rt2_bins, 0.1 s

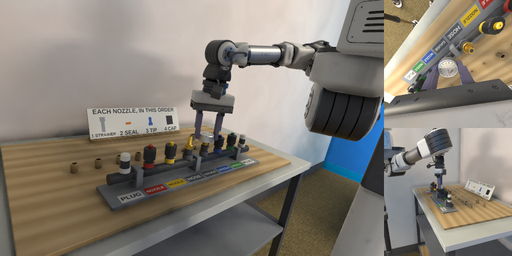R 522 70 123, 0 0 -100, 44 90 0, 44. Base. Camera 76 496 312, 74 -61 -28, -60 -79 14

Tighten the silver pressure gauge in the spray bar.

0 128 128 128 128 128 83 167 128 128 128
